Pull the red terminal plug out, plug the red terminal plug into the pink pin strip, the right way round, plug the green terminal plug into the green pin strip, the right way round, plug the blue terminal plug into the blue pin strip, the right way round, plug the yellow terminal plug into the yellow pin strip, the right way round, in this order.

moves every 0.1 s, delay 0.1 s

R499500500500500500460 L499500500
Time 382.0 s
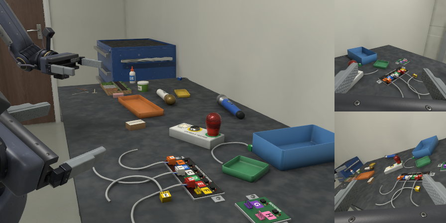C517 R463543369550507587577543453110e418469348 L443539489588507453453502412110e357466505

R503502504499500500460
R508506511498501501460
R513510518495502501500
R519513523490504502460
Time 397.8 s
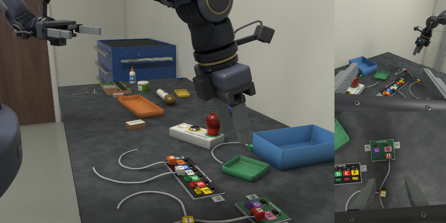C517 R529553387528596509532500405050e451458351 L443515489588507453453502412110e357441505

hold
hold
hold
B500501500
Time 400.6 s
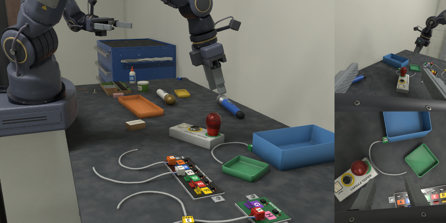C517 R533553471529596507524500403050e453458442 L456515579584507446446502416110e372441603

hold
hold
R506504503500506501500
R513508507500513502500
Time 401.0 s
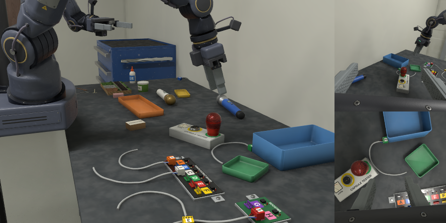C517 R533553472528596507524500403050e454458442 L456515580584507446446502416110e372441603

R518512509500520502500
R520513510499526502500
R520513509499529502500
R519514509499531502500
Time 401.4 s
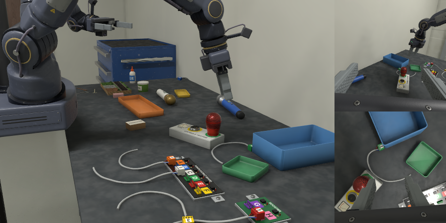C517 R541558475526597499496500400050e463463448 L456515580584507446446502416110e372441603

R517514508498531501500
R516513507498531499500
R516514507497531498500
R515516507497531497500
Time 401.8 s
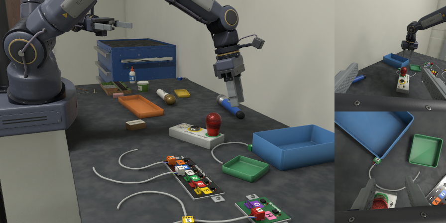C517 R550565479520597486450498413050e474470460 L456515580584507446446502416110e372441603

R515518507497530496500
R515520507497530496500
R512518506497524496500
R509517504497518496500
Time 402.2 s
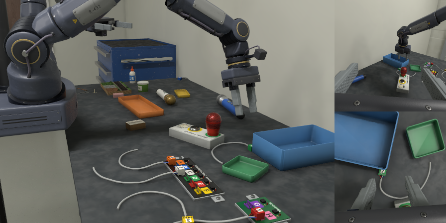C517 R557573482515595473416497445050e483481473 L456515580584507446446502416110e372441603

R506515502498513496500
R504511502499509497500
R502505501
hold
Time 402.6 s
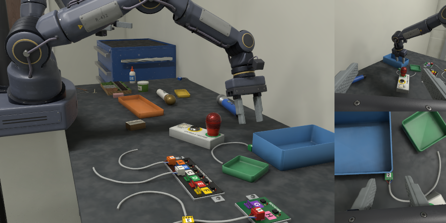C517 R560580483513593467407500464050e487489479 L456515580584507446446502416110e372441603

R499499500500500500500
hold
hold
R499503499500500500484
R500507499
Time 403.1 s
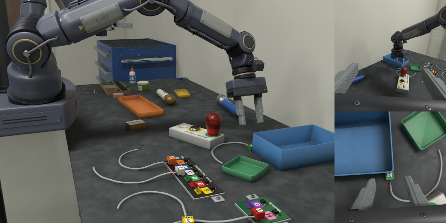C517 R561581483513593466406500466050e487490480 L456515580584507446446502416110e372441603

R500511499501500500500
R500512500
R500515500502501501500
R501516500502501501500
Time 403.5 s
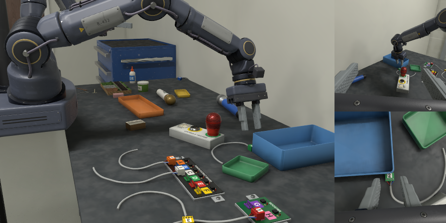C517 R561586483512594467406500466034e488493480 L456515580584507446446502416110e372441603

R500517499
R500515499501500500500
R499514500
R499513500501500500500
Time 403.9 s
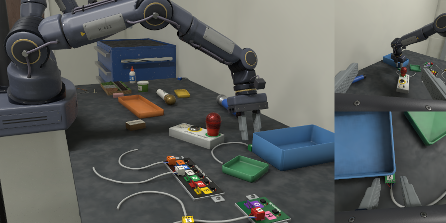C517 R561593483511595469406500467034e490499480 L456515580584507446446502416110e372441603

R499511500
R499509499
R499507500
R499505500
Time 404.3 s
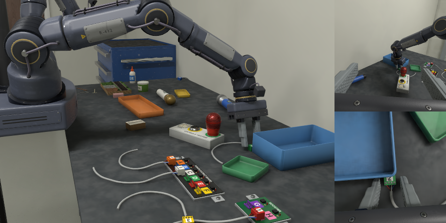C517 R561598483511595470406500467034e491502480 L456515580584507446446502416110e372441603

R499502500
hold
hold
R499499500500500500475
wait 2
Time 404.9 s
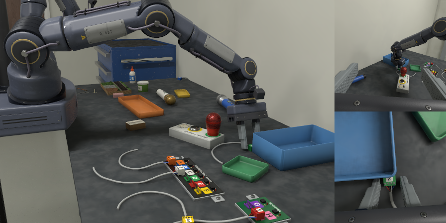C517 R561600483510595470406500467034e491503480 L456515580584507446446502416110e372441603

hold
hold
hold
R499495500
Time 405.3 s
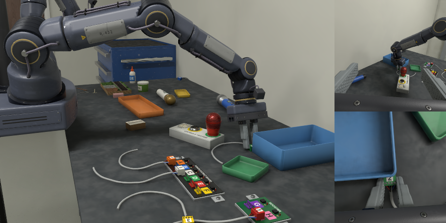C517 R561600483510595470406500467020e491504480 L456515580584507446446502416110e372441603

R499488500
R499481502
R498478502e497486503
R498478502
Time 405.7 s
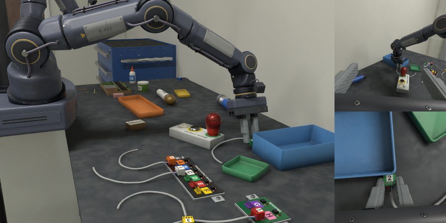C517 R561594484511595470406500467020e490500480 L456515580584507446446502416110e372441603

R498480502
R498486502
hold
R499498499
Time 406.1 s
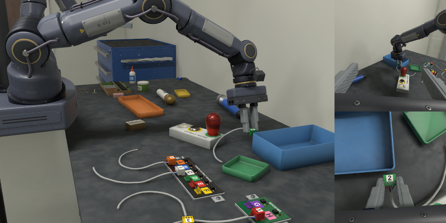C517 R561587485510595470406500467020e489495480 L456515580584507446446502416110e372441603

hold
hold
hold
R499489499501499500500
R498478499501497501500
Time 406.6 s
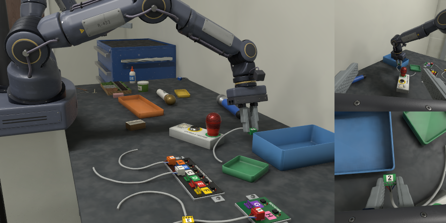C517 R561587485510595470406500467020e489494480 L456515580584507446446502416110e372441603

R496468498501494501500
R496463498501492501500
R496455498502489502500
R495449497502486502500
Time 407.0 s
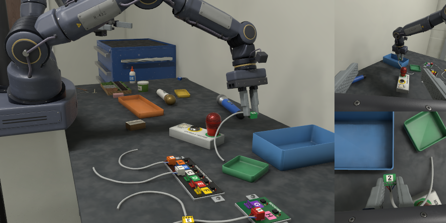C517 R560574484512595472409500459020e485486476 L456515580584507446446502416110e372441603

R491442493502483502500
R486442489502480502500
R477449481502479502500
R467459473502477502500
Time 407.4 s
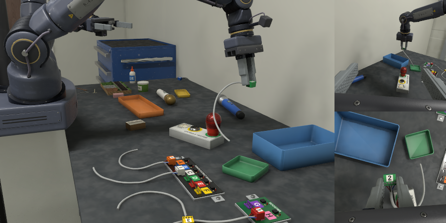C517 R555548480516597480425499434020e477471468 L456515580584507446446502416110e372441603

R460475466502476502500e456466465
R455488462502476501500
R453496461502476500500
R452498460501475500500
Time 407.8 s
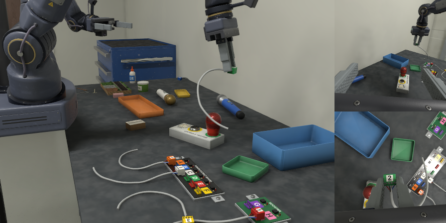C517 R537538465521597489454500411020e457455453 L456515580584507446445502416110e372441603

R452499461501475499500
R452500460501476498500
R454500461500477498500
R457500465500479498500
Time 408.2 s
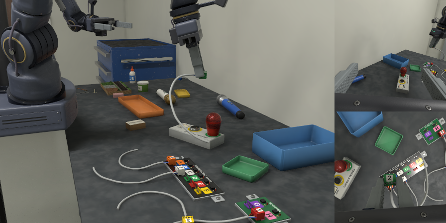C517 R516538448526597499488502401020e434446444 L456515579584507446445502416110e372441603

R468502474500485499500e474493502
R481503484500491499500e486499496
R489504490500494500500e492501493
R490505491500496500500e494501493
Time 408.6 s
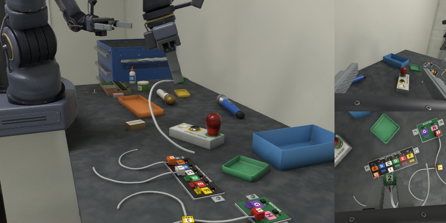C517 R505539438527596504508502400020e422443445 L456515580584507446446502416110e372441603

R490505492500496500500e493502493
R490505491500496499500e492502493
R489504491500496499500e492502493
R489504491500496499500e492502493
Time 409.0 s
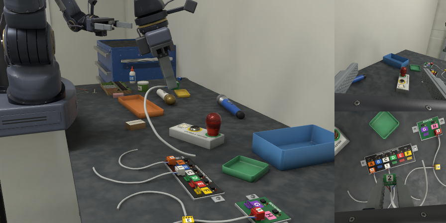C517 R501542435528596506515502401020e419444442 L456515579584507446446502416110e372441603

R489506491500496499500e492503491
R487522488499493499500e492513475
R484542485499488498500e494524458
R489553488500490497500
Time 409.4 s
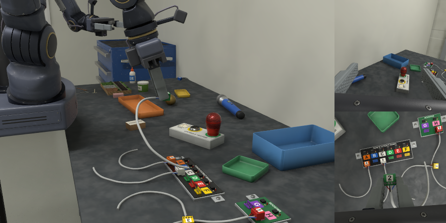C517 R496549430529596508524501403020e416446436 L456515580584507446446502416110e372441603

R496556494500494498500
R503552500500497499500
R507547502
R511540503499500500500
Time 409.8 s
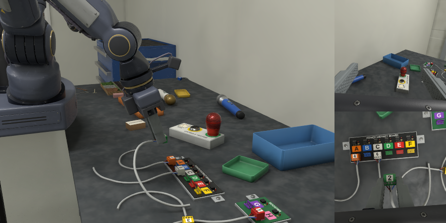C517 R495574428530595512533501406020e420461418 L456515579584507446446502416110e372441603

R514532504
R516524505
R517517506
R516511506
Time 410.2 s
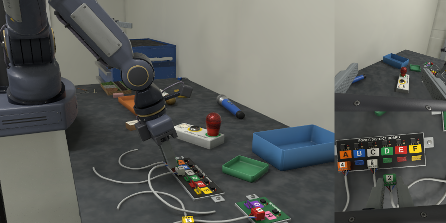C517 R502587430530595511533500406020e433471413 L456515579584507446446502416110e372441603

R513506505
R507502503
R502500501
hold
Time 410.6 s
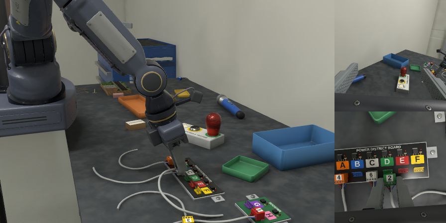C517 R507590431530595511533500406020e440475413 L456515579584507446446502416110e372441603

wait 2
R500501502
R501504504
R501506504500499501500
R500506504
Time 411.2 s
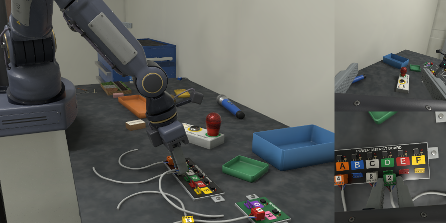C517 R507591432530595511533500406020e441475413 L456515579584507446446502416110e372441603

R499505502
R499504501
R499504500
R499504500
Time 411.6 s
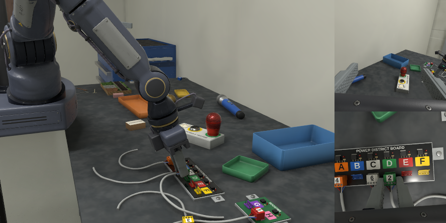C517 R507594433529595511534501406020e443477413 L456515579584507446446502416110e372441603

R499504500
R498505500
R498506500
R498508500
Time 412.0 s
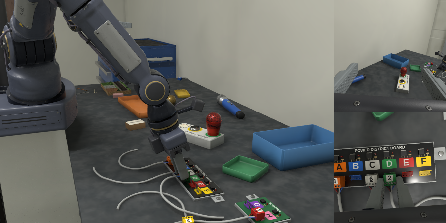C517 R507596433529595511534500406020e444478413 L456515579584507446446502416110e372441603

R498509500
R498510500
hold
hold
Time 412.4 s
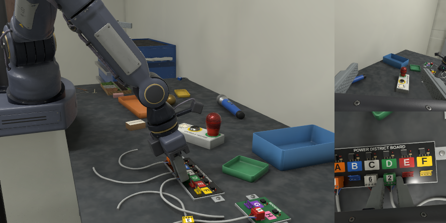C517 R507597433530595511534500406020e445479413 L456515580584507446446502416110e372441603

R498502500
R499498500500500501500
R499497500
hold
hold
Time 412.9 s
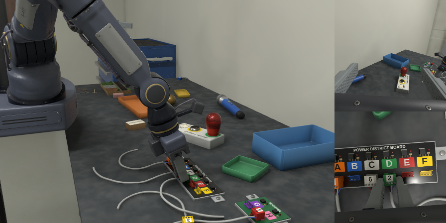C517 R507597433529595511534500406020e445479413 L457515579584507446446502416110e372441603

R499498500
R499499500500500500510
R499499500500500500503
hold
R499496500
R499494500
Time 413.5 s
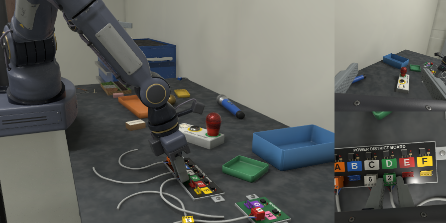C517 R507597433529595511534500406020e445479413 L456515579584507446446502416110e372441603

R499492501
R499489501
R498485500
R498480501500501500528
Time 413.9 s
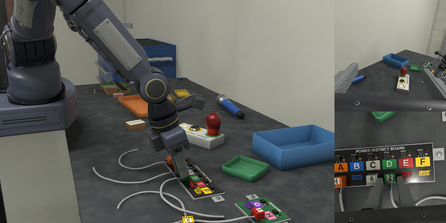C517 R508594433529595511534500406023e443477413 L456515579584507446446502416110e372441603

R499474503500502499500
R500469506500503500500
R501464513500505500500
R501463521500506500500
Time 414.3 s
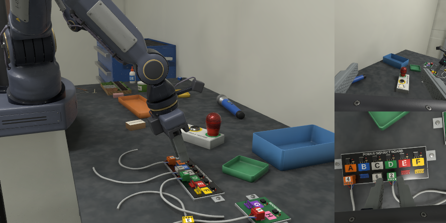C517 R508583434530595510531500405023e438470416 L456515579584507446446502416110e372441603

R502466532500508500500
R503470541500509500500
R504476546500509499500
R503483544500509500500
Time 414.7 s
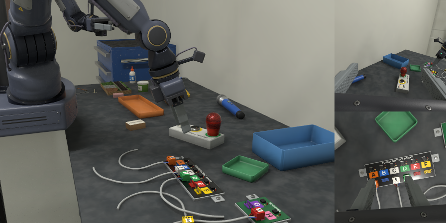C517 R509568447531595506520500402051e437458427 L456515579584507446446502416110e372441603

R503487540500508500500
R503489537501506499500
R502490533501505499500
R502491530500504500500
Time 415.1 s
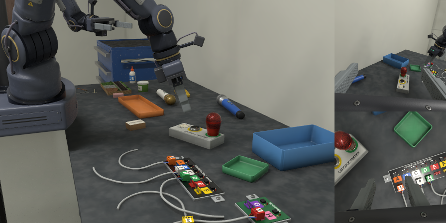C517 R511562465532595503508500400051e441454436 L456515580584507446446502416110e372441603

R502493525500503500500
R502494521500503500500
R501494517
R500495513500501499500
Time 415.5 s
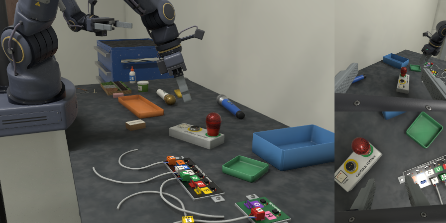C517 R512559476532595501503500400051e445453440 L456515580584507446446502416110e372441603

R499497507
hold
hold
hold
hold
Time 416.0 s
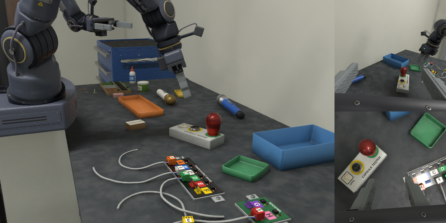C517 R513558480533594500502500400051e446453442 L456515580584507446446502416110e372441603

B500503498
B499510490
B497521480
R498499502500500500500 B496532470
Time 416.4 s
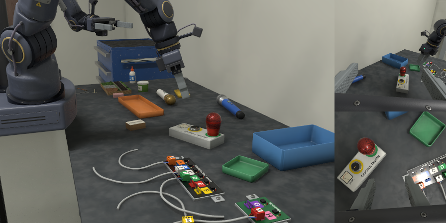C517 R511558480533594500499500400051e444453442 L457515580583507444444502417110e372441605

B496543461
B496550453
B495557447
B495562442
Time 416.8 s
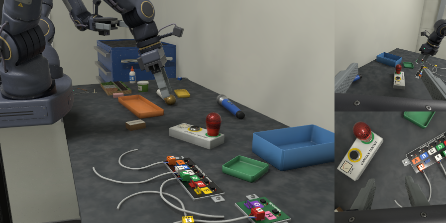C517 R497558482532595496487500401051e428453451 L456515588575507434434502425110e375441621

B495564440
R499499500 B495564439
B495564440
B495559445
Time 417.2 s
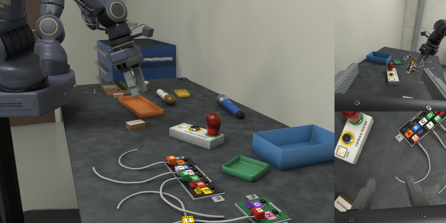C517 R477558487531594490469500405051e404453469 L456515599561507421421502439110e383441646

B495554449
B496547455
B496538464
B497529473
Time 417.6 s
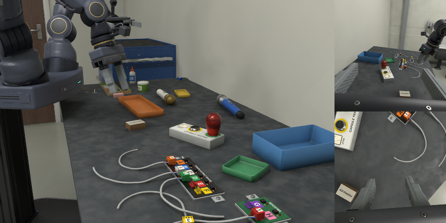C517 R464557493529594485456500410051e387453488 L458515607550507414414502450110e394441665

B498518483
hold
hold
hold
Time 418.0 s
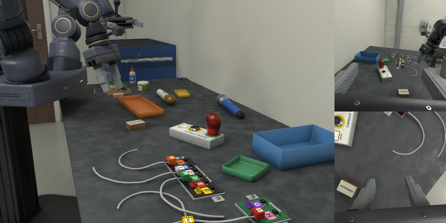C517 R459558496529594484452500413051e382453495 L459515610546507411411502454110e398441672

hold
hold
hold
hold
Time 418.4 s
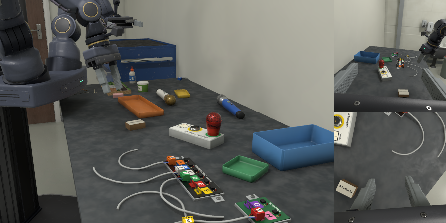C517 R459558496529594484452500413051e382453495 L459515610546507411411502454110e398441672

L500500502500499500460
L504503510501496502460
L508507519502491505460
L512511527503487507500
L515514534504484508460
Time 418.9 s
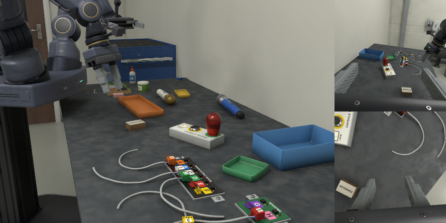C517 R459558495529595484452500413051e382453495 L462516614551510415414500448104e396441672

L519518542505480511461
L522521548505478514500
L523522553505476515500
L523524557505475517500
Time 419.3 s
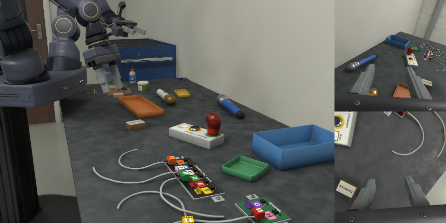C517 R459558495529595484452500413051e382453495 L470524631570526434433491426050e392441672

L523525559505473519500
L523525560504472520500
L521524559502472519500
L521524560502470519500
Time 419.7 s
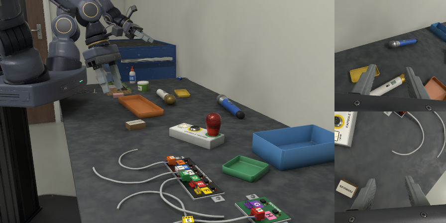C517 R459558495529594484452500413051e382453495 L481536657579551467471483406050e392441672

L520524560501468520500
L518522555500470518500
L514518546500474514500
L511513537500479510500e518510514
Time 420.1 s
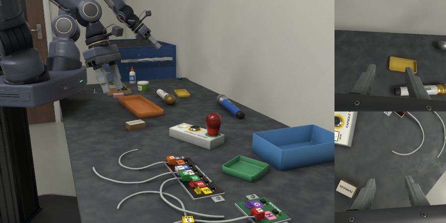C517 R459558495529594484452500413051e382453495 L490545679571570498514482403050e403442673

L509509530500482507500e513511518
L509510532500481507500e518512513
L513514540500475509500e531516509
L516519551499468511500
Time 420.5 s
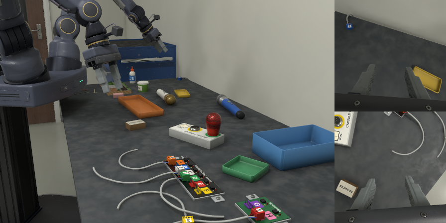C517 R459558496529594484452500413051e382453495 L496552697555581521551488415050e411447679

L517521556498468513500
L517523555497473513500
L517521550497487507500
L519521548499499502500
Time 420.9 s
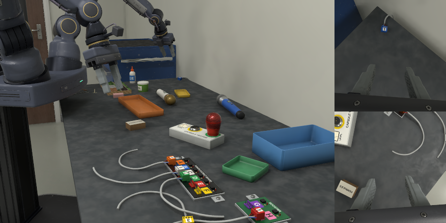C517 R459558496529594484452500412051e382453495 L504562720525590536584499446050e429460685

L518520544501504500500
L516520538501505500500
L514520532501504499500
L511520526501504499500
